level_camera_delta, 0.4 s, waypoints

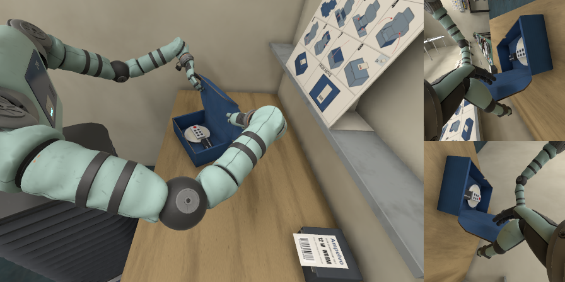R 121 413 538, 32 65 69, -89 -3 45, 65, tips 12 0 104, 18 78 105, 3 78 105. L -28 412 814, 75 65 -11, 11 4 99, 66, tips 12 0 105, 18 -78 106, 3 -79 105. Base. Camera 1405, 2 68 73, 100 -3 0

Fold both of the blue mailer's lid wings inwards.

R480509508500523498499t500500500i500500500m500499500 L496510478502477499490t500500500i500501500m500501500 B500500500
